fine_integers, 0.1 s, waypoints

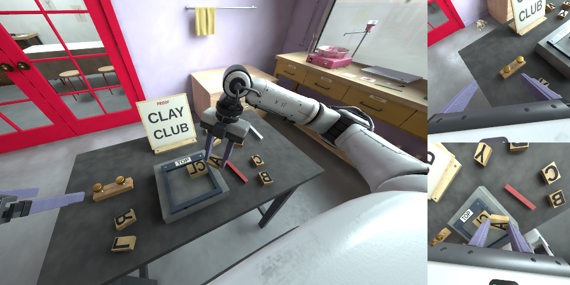R 418 -168 116, -1 20 -98, -78 -61 -12, 49. L 490 284 122, 50 -29 -82, -50 -86 0, 128. Base. Camera 144 -35 496, 65 -30 -70, -42 -91 0
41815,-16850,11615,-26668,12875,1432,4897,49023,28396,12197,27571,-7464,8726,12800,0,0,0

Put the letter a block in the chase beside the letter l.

43795,-10912,12283,-22269,18405,2882,3912,48962,28437,12126,27561,-7464,8730,12800,-13,7,0
